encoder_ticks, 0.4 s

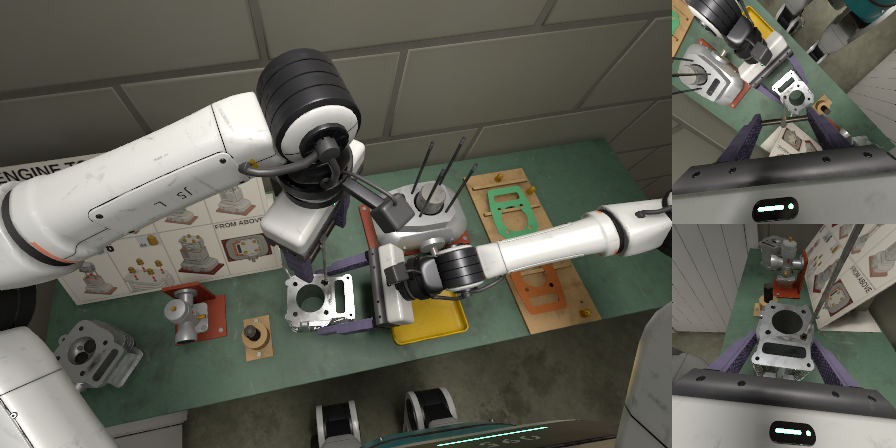R joints 81 26 -110 113 -122 20 17, 358 129 64, 6 79 -61, 100 -8 0, 98. L joints 108 36 -83 110 -70 101 130, 387 126 268, 1 -1 -100, -80 60 -1, 83. Torso joints 331. Base. Camera 204 136 708, 44 -7 -90, -14 -99 1
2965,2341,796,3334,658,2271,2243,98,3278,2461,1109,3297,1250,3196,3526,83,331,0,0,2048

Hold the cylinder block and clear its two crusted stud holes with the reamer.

2964,2345,797,3337,656,2269,2244,88,3270,2465,1105,3304,1241,3189,3526,73,331,0,0,2048
